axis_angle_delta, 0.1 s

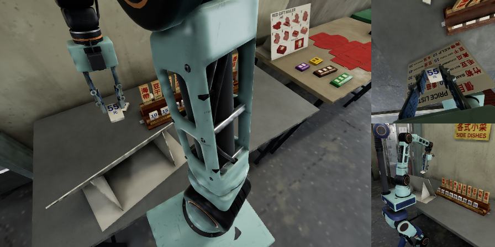R 405 135 1101, -16 10 -98, 2 -99 -11, 41. Base. Camera -15 99 1460, 53 -29 -80, -48 -88 0

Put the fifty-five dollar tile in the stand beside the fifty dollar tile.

position: 1.1 -6.4 0.4; rotation: 0.01 -1.00 -0.10 5.2; gripper: 3.0
base: 0.0 0.0 0.0
